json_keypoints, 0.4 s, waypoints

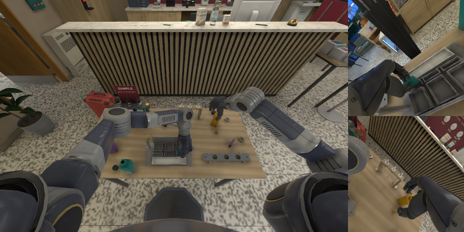R 502 -219 241, 0 0 -100, 98 18 0, 53, tips 15 13 125, 23 80 126, 6 80 125, -10 40 66, -21 39 60. L 357 -39 67, 0 0 -100, 100 -1 0, 5, tips 16 -35 124, 23 -56 125, 6 -54 126, -10 -43 56, -22 -42 51. Base. Head 0 52. Camera 109 -2 725, 61 0 -79, 0 -100 0
{"right": {"points": [501.9, -218.4, 361.4, 466.4, -225.2, 241.4, 537.7, -212.3, 241.4], "thumb": [14.9, 12.9, 124.6], "index": [23.5, 80.5, 125.7], "middle": [6.0, 80.4, 125.1], "ring": [-9.8, 39.9, 65.6], "little": [-21.5, 38.9, 59.5]}, "left": {"points": [357.0, -38.5, 187.3, 369.9, -38.9, 67.3, 344.6, -38.8, 67.2], "thumb": [15.6, -35.0, 124.1], "index": [23.4, -56.3, 124.8], "middle": [6.3, -54.1, 125.7], "ring": [-10.0, -43.0, 55.7], "little": [-22.0, -42.1, 50.7]}, "base": [0.0, 0.0, 0.000], "head": [0.001, 0.907]}

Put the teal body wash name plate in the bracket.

{"right": {"points": [501.0, -217.2, 361.6, 465.4, -224.1, 241.6, 537.0, -211.2, 241.6], "thumb": [14.9, 13.0, 124.6], "index": [23.5, 80.6, 125.7], "ring": [-9.8, 39.9, 65.8], "little": [-20.8, 38.8, 58.9]}, "left": {"points": [354.3, -40.4, 185.5, 367.1, -39.0, 65.7, 347.2, -38.3, 65.3], "thumb": [15.9, -48.4, 119.8], "index": [22.4, -50.3, 122.5], "middle": [5.7, -46.2, 121.7], "ring": [-10.3, -42.4, 56.0], "little": [-21.4, -41.7, 51.0]}, "base": [0.1, -0.1, 0.000]}
